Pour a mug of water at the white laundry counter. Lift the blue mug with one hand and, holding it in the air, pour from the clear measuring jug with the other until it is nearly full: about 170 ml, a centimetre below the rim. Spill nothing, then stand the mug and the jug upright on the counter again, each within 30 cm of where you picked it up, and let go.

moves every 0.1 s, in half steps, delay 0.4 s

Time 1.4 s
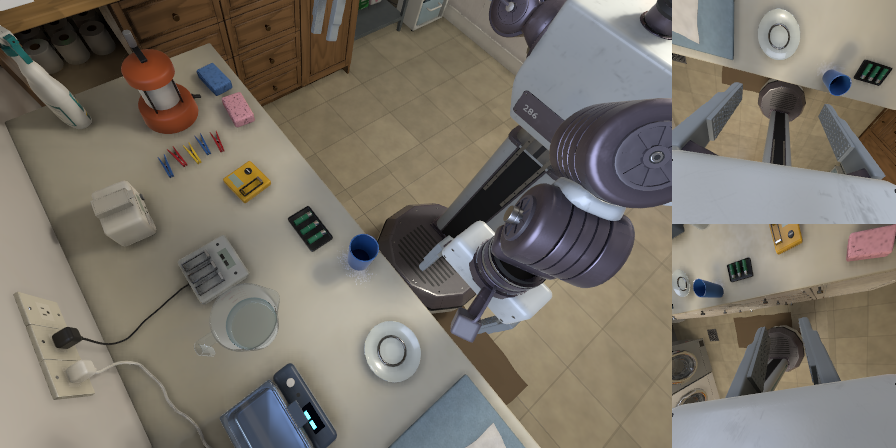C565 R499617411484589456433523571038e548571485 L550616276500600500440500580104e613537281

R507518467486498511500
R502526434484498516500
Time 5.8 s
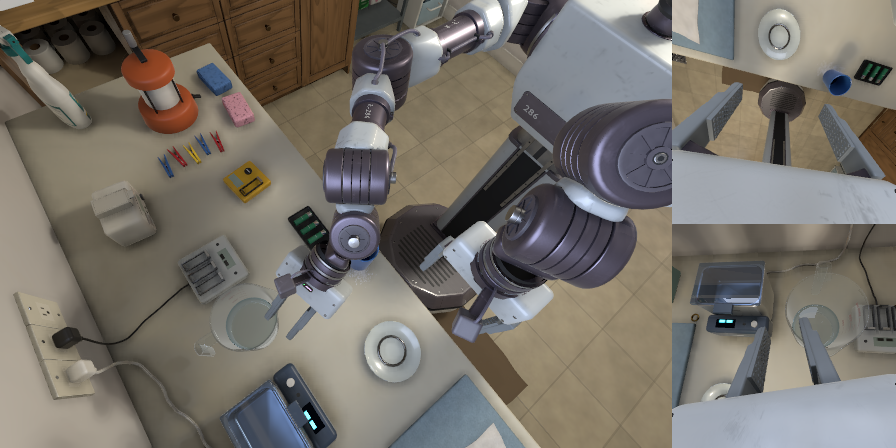C565 R482646265451571449423492563038e526594363 L551616276500600500440500580104e613536281

R487522490
R496512499
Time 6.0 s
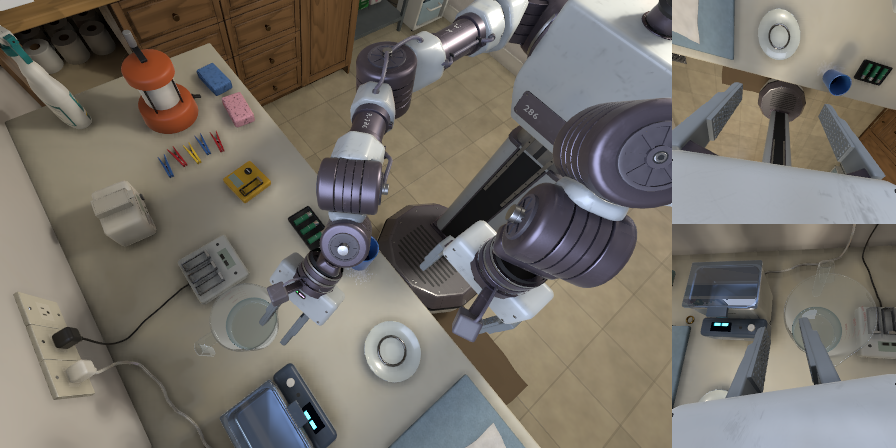C565 R479650262451571449423492563038e530597358 L551616276500600500440500580104e613536281

hold
R504500507
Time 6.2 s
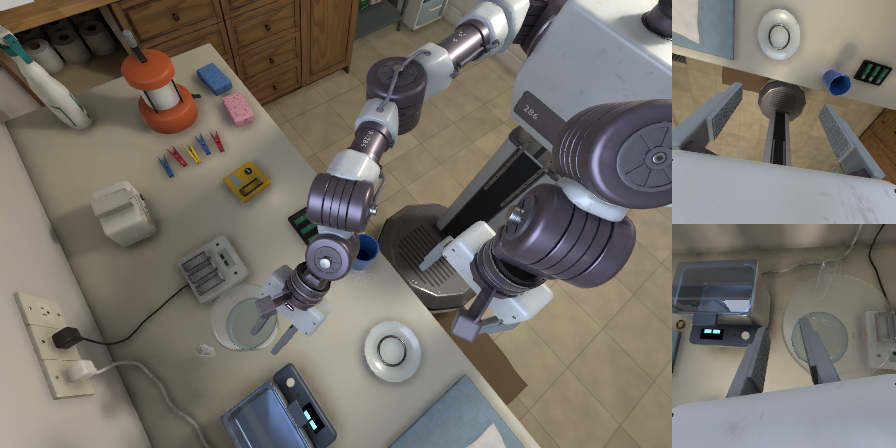C565 R475656259451571449423492563038e535598353 L550616276500600500440500580104e613536281

hold
hold
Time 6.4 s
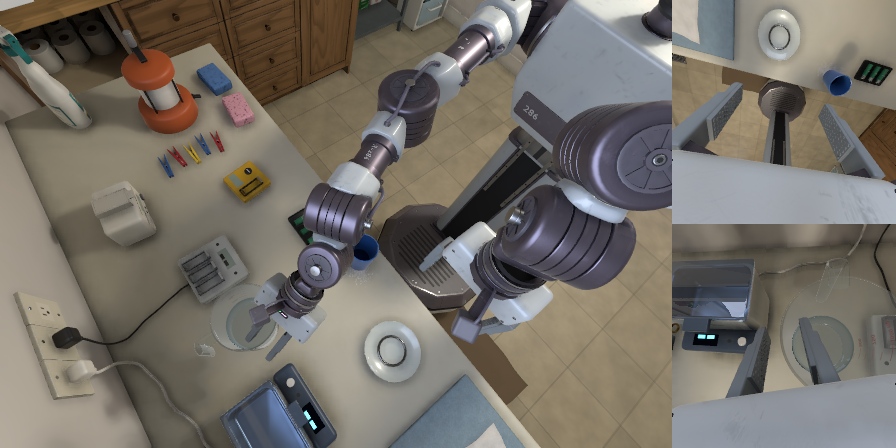C565 R474658257451571449423492563038e539599349 L551616276500600500440500580104e613536281

hold
hold
